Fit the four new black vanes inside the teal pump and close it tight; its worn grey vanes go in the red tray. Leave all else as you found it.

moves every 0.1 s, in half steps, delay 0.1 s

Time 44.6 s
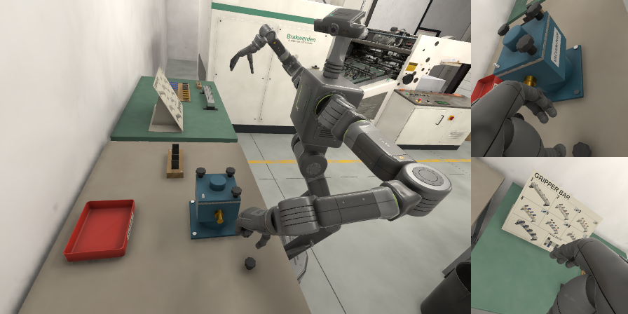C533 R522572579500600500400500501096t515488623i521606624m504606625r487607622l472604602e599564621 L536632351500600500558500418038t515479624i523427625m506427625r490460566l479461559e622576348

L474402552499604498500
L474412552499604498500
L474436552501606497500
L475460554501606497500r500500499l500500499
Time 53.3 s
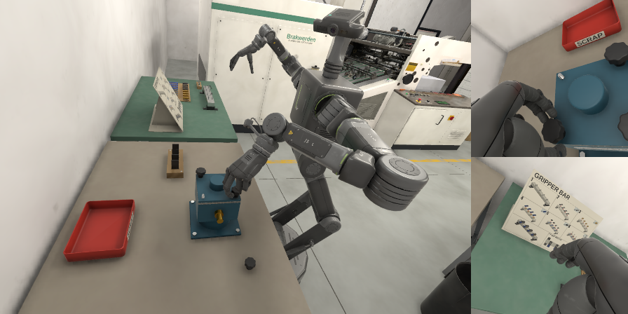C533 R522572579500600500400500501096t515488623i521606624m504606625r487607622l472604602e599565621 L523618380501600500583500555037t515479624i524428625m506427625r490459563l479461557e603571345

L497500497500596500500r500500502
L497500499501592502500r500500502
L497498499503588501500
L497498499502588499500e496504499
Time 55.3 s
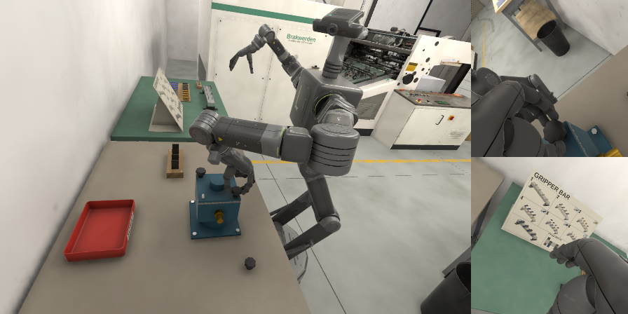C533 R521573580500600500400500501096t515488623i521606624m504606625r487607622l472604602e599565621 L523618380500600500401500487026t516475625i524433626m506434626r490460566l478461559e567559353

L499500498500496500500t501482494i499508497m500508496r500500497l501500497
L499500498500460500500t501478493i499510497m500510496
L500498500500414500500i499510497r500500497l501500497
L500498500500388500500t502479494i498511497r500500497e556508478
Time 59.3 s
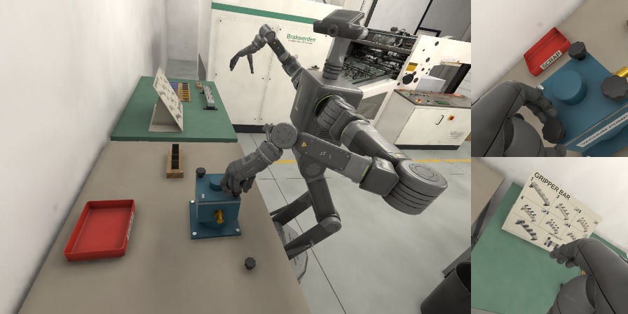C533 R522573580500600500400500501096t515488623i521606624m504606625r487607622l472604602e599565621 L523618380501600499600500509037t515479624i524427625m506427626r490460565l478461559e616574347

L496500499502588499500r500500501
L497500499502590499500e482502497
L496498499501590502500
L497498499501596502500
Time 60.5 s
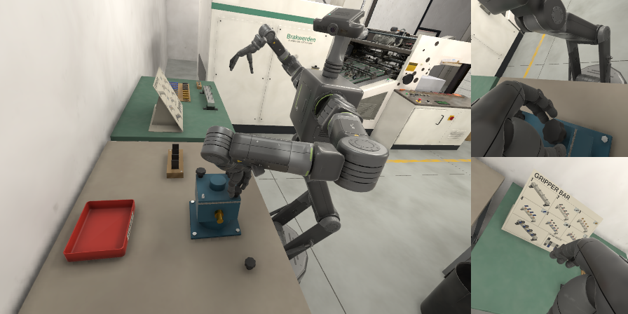C533 R521572579500600500400500501096t515488623i521606624m504606625r487607622l472604602e599564621 L522618379499600501437501422037t515479624i524427625m506427626r490460566l478461560e580563348

L500500500497620499500
L500498500497594499500t500495500i500505500m500505500
L500500500498546501500t500495500i500506500m500506500
Lt500501500i500501500e497492503
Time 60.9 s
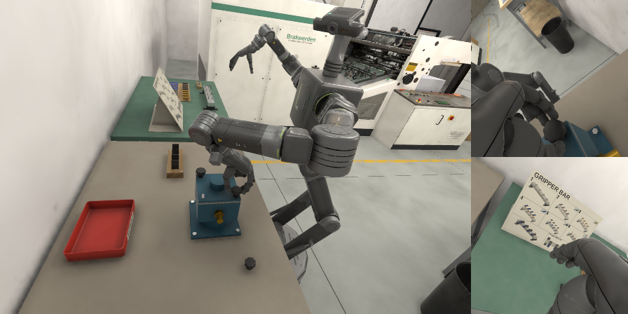C533 R521573580500600500400500501096t515488623i521606624m504606625r487607622l472604602e599564621 L522618380500600501401500486027t515474625i524432626m506433626r490460566l478461560e567560353

L501500497500500500500t500493498i499504498m500503498r500500499
Lt501484496i499507498m500506497r500500497l501500497
Lt502480494i499509497m500507496
Lt502483495i499507498m500506497r500500497
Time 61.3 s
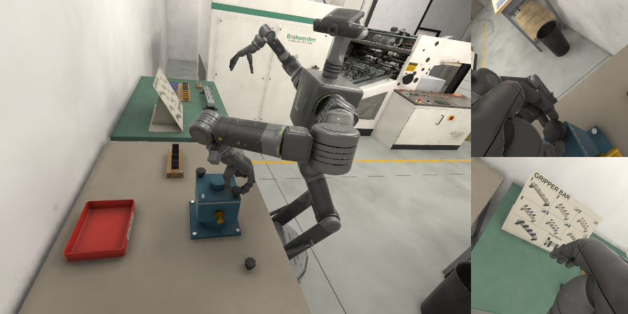C533 R521573580500600500400500501096t515488623i521606624m504606625r487607622l472604602e599565621 L522618380500600501401500487024t515473624i524434625m506434625r490460564l479461558e566559353

L500498500500492500500t502481495i499509498m500508497r500500497l501500498
L502498499500450500500t502481495m500509497l501500498
L502498499500406500500t502481494r500500497l500500498
L502500499500386500500i498510497l500500498
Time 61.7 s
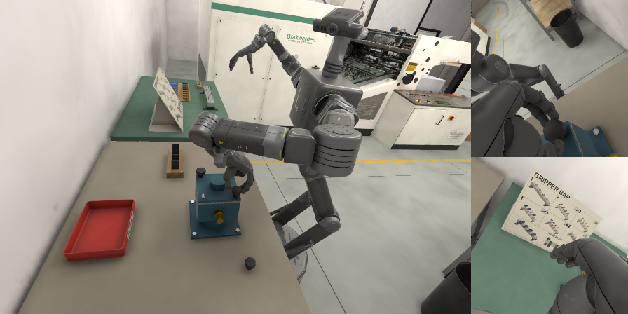C533 R521573580500600500400500501096t515488623i521606624m504606625r487607622l472604602e599564621 L522618380500600500407500463024t515472624i525434625m506434625r490460561l479461555e568559352

L502498499500380500500t503480493r500499497l500500498
L502498499501380502500l500499498
L502498499501380502500r500499498l500499498
L501498502500380500500
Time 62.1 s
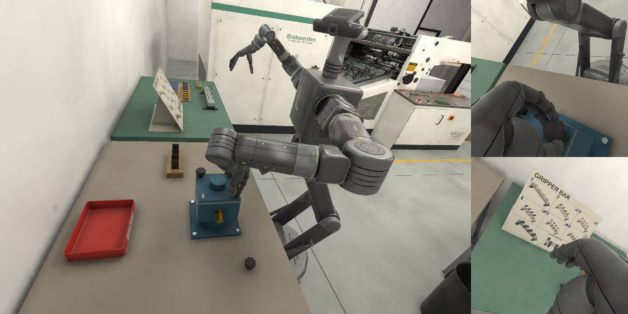C533 R521573579500600500400500501096t515488623i521606624m504606625r487607622l472604602e599565621 L522618379500600500470500405024t514472624i524434625m506434625r490459558l479460553e583564347

L501498502500382500500r499499499l500499499e610534495
L501498502501384502500
L501498502501386502500e597538509
L501498502501396502500t504480494r500499499
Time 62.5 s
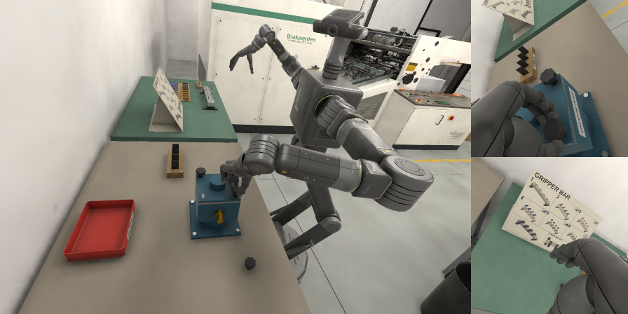C533 R522573579500600500400500501096t515488623i521606624m504606625r487607622l472604602e599565621 L523618379500600500554500416024t514472624i524434625m506434625r490458557l478459551e606571345

L499498503501404502500
L499498503498408501500e540512508
L499498503498410501500
L499498503500412500500
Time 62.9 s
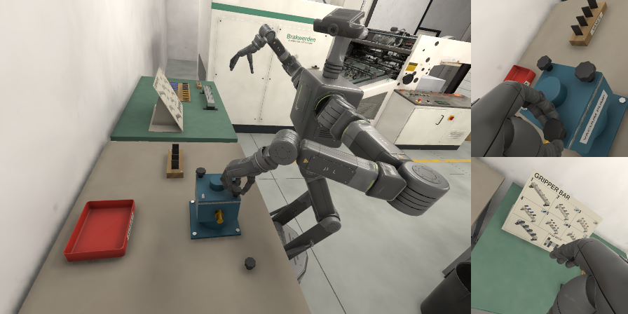C533 R522572579500600500400500501096t515488623i521606624m504606625r487607622l472604602e599565621 L523618379500600500596500472024t515472624i524434625m506434625r490457556l478459551e618575347

L499498503500412500500
L497498503498408501500
L497498503497404499500
L496498501499398498500
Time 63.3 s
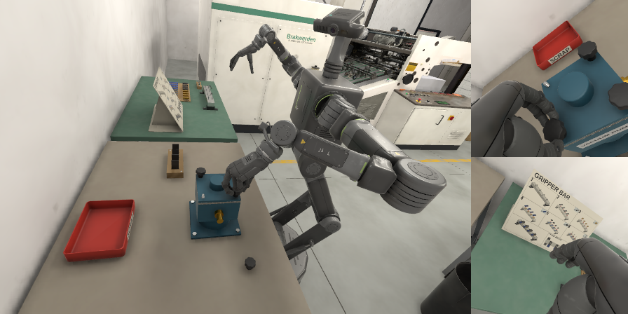C533 R522572579500600500400500501096t515488623i521606624m504606625r487607622l472604602e599565621 L523618379500600500592500538024t515472624i524434625m506434625r490457556l478459551e615573346

L496498501497394499500
L496498501497388499500
L496498501497384499500e366464521
L496498501497380499500e379460528
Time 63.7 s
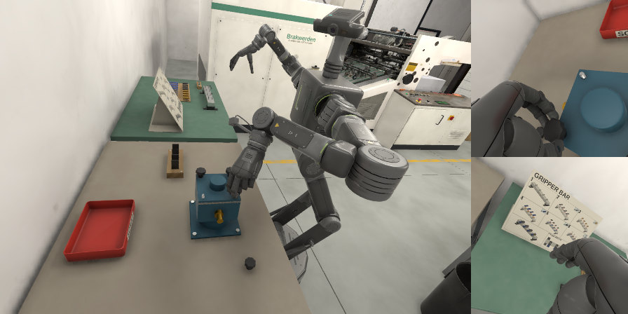C533 R522572580500600500400500501096t515488623i521606624m504606625r487607622l472604602e599565621 L523618380500600501537499593024t515472624i524434625m506434625r490457556l478459551e590566346

L497498499497384499500t503484496i498508498m500508497e401448533
L497498499497420499500t501494499i499503499m500503499
L497498499499462498500t500501500i500499500m500499500e474474512
L499498498499492498500m500499500
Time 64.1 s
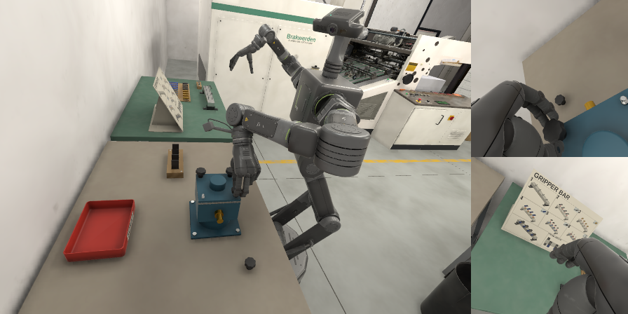C533 R521573580500600500400500501096t515488623i521606624m504606625r487607622l472604602e599564621 L523618380500600500470500595025t514473624i524433625m506434625r490457556l478459551e571558351

L499498498500512500500t501501500i500498500m500498500
L500500500500552500500t501501500i500497500m500498500
L500500500500592500500t501504500i500495500m500495500r500500501l500500501
L500500500500614500500i500497500r500500503
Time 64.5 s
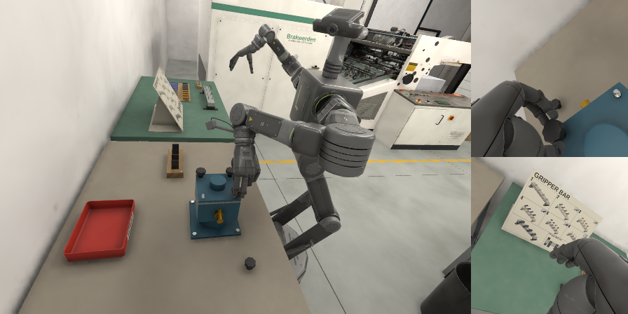C533 R521573580500600500400500501096t515488623i521606624m504606625r487607622l472604602e599565621 L522618380500600500494500600030t515475624i524430625m506431625r490457556l478459551e572557351

L502498499500618500500r500501503l501502505
L502498499500614500500r500502507l500501503
L500498500501610502500
L498498501501604502500r500500504l501502503e619540505
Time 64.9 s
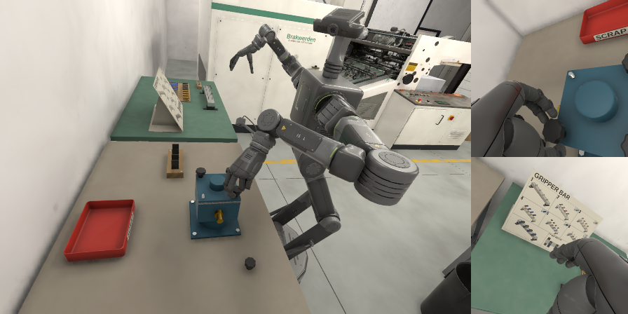C533 R522572579500600500400500501096t515488623i521606624m504606625r487607622l472604602e599565621 L523618380501600500571499570036t515479624i524428625m506427625r490459562l478460555e596568345

L497498499501600502500r500500502l501502503
L497500499501596502500r500500502
L497498499501592502500l500500501e545514511
L497498499501588502500l500499501
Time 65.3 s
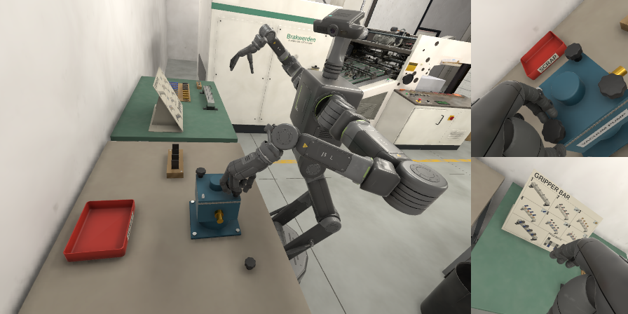C533 R522572580500600500400500501096t515488623i521606624m504606625r487607622l472604602e599565621 L523618380500600499600500504036t515479624i524428625m506427625r490460565l479462558e617574347

L496498499502588499500
L497500499502590499500l500499501e475496495
L497500499501594502500
L497500499501600502500
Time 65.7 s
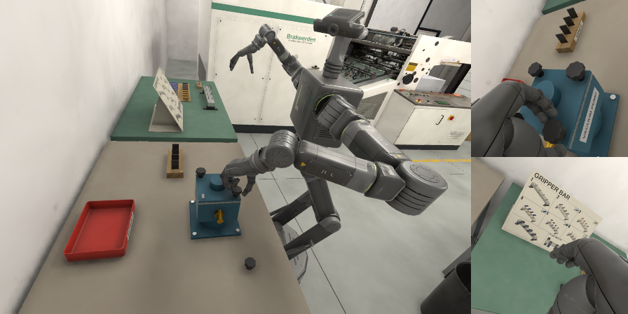C533 R522572579500600500400500501096t515488623i521606624m504606625r487607622l472604602e599565621 L523617379500600500581500442036t515479624i524428625m506427625r490459566l478461559e617574347

L498500501500608500500
L497498503500616500500
L497498503500618500500
L496500501500618500500
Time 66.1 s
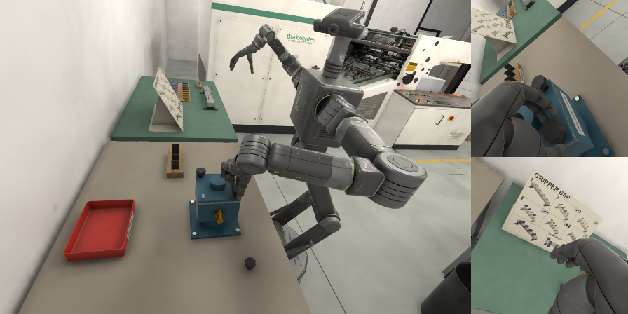C533 R522572579500600500400500501096t515488623i521606624m504606625r487607622l472604602e599565621 L523617379499600500513500401036t515479624i524428625m506427625r490459566l478461559e601569345

L498500501500618500500e393466519
L499500503497618499500
L500498500498618501500t500499500i500501500m500502500
L500500500498620501500t500495500i500504500m500505500e425476528
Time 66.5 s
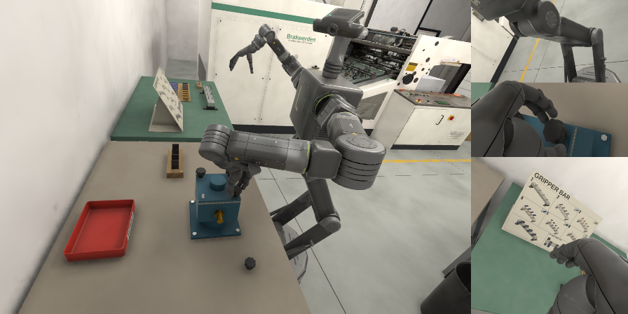C533 R521573579500600500400500501096t515488623i521606624m504606625r487607622l472604602e599565621 L522618380499600501432500427036t515479624i524428625m506427625r490459566l478461559e579562348

L500498500498616501500i500504500m500505500
L500498500497580499500t500496500i500504500m500505500
L500500500499532498500t500496500i500504500m500505500
Lt500501500i500505500m500501500
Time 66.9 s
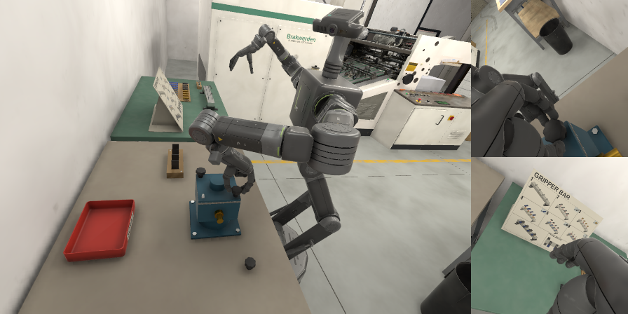C533 R521573580500600500400500501096t515488623i521606624m504606625r487607622l472604602e599565621 L522617380500600501401500486027t515475624i524432625m506433625r490459566l478461559e567559353

Lt500494499i499502500m500503499
L500500500498496501500t501486496i499505498m500506497r500500497l501500498
L500500500498460501500t501481495i498507498m500508497
L500500500500414500500i499507498r500500497l501500497
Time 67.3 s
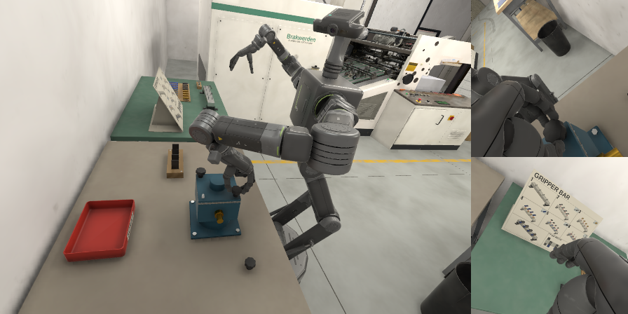C533 R521573580500600500400500501096t515488623i521606624m504606625r487607622l472604602e599565621 L522617380500600500401500483025t515473624i524433625m506434625r490459564l479461558e566559353

L499498498500388500500t501482495i499508498m500508497r500500497e558510478
L502498499501382502500t502481494i499509497m500509496l501500498
L502498499501382502500r500500497l500500498
L502498499500382500500l500500498
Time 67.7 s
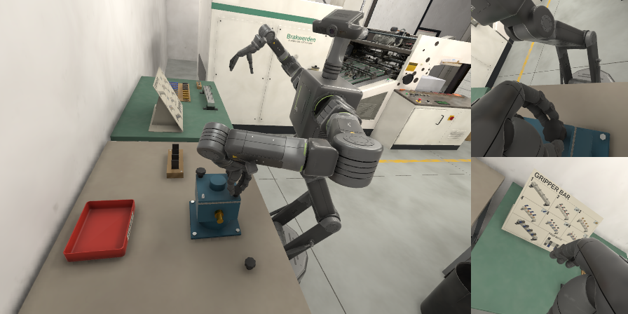C533 R521573580500600500400500501096t515488623i521606624m504606625r487607622l472604602e599565621 L522617379499600500446500416024t514473624i524434625m507434625r490460561l479461555e577562349

L500498500500382500500r500500497l500500498
L501498502501382502500
L501498502501382502500r500499498l500499498
L501498502500384500500
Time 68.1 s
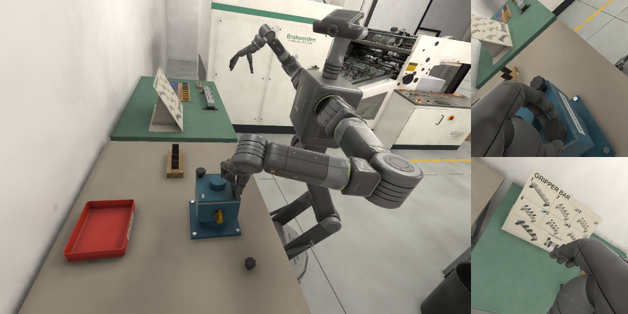C533 R521572579500600500400500501096t515488623i521606624m504606625r487607622l472604602e599565621 L523618379500600500530500405024t514472624i524434625m507434625r490460558l479461553e599570345

L501498502500394500500
L499498503500404500500t504481495r499499499l500499499e558516511
L499498503500408500500
L499498503498410501500e525504505
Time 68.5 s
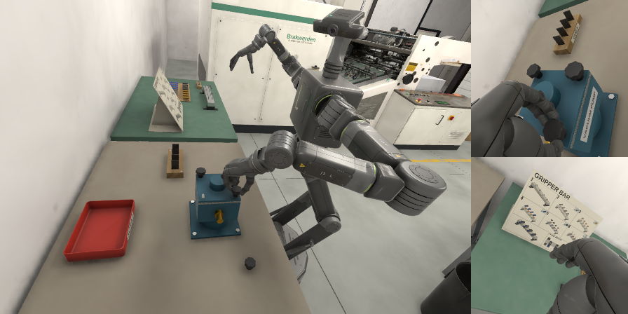C533 R522572579500600500400500501096t515488623i521606624m504606625r487607622l472604602e599565621 L523617379500600500588500453024t514472624i524434625m507434625r490458557l478459551e616575347

L499498503498412501500t505481494r500499499l500499500
L499498503500412500500
L497500503500408500500
L496500501497406499500
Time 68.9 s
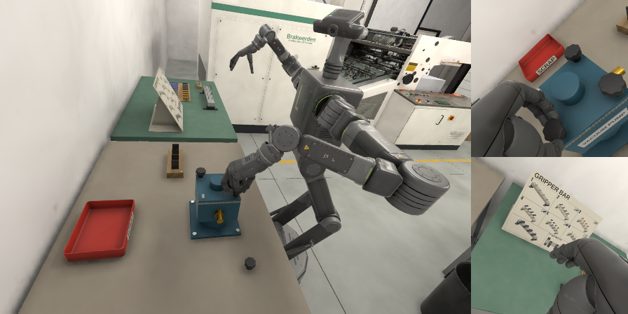C533 R522572579500600500400500501096t515488623i521606624m504606625r487607622l472604602e599565621 L523617379500600501598500518024t515472624i524433625m507433625r490458556l478458551e618574347

L496498501497400499500
L496498501497394499500
L496498501497388499500e362462508
L496498501497384497500e361458518
